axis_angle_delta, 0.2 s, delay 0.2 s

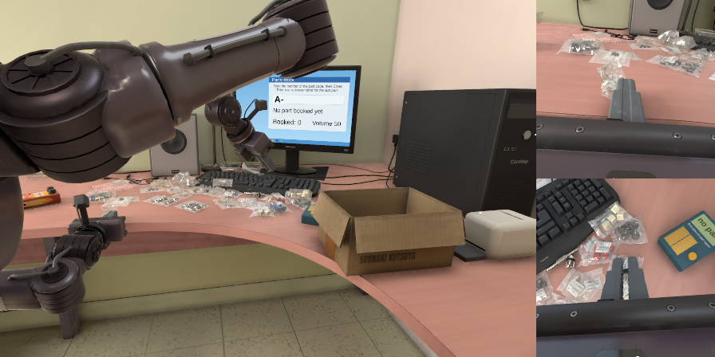R 556 -472 141, 41 -57 -71, -82 -57 -1, 6. L 538 -52 12, 100 6 -3, 7 -100 1, 0. Camera -236 -384 321, 96 -10 -26, -10 -99 1

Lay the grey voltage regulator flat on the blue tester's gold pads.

right position: -1.0 -6.9 0.4; rotation: 0.02 0.04 -1.00 13.0
left position: 0.0 0.0 -0.2; rotation: -0.18 0.98 -0.07 0.3
